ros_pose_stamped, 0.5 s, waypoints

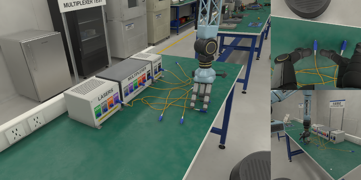R 506 1 19, -7 5 -100, 20 98 4, 23, tips 0 -24 158, 30 125 157, 0 22 160, -30 125 157. Camera 516 1005 585, 31 -83 -46, -95 -32 -7
pose: {position: {x: 0.5058, y: 0.0015, z: 0.0194}, orientation: {x: -0.099, y: -0.994, z: -0.022, w: 0.038}}
gripper: {position: 0.0229}
thumb: {thumb_x: 0.0000, thumb_y: -0.0241, thumb_z: 0.1582}
index: {index_x: 0.0303, index_y: 0.1249, index_z: 0.1568}
middle: {middle_x: 0.0000, middle_y: 0.0220, middle_z: 0.1601}
ring: {ring_x: -0.0303, ring_y: 0.1249, ring_z: 0.1569}

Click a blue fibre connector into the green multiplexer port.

pose: {position: {x: 0.5058, y: 0.0015, z: -0.0006}, orientation: {x: -0.106, y: -0.993, z: -0.023, w: 0.036}}
thumb: {thumb_x: 0.0000, thumb_y: -0.0245, thumb_z: 0.1581}
index: {index_x: 0.0303, index_y: 0.1255, index_z: 0.1571}
middle: {middle_x: 0.0000, middle_y: 0.0225, middle_z: 0.1602}
ring: {ring_x: -0.0303, ring_y: 0.1253, ring_z: 0.1565}
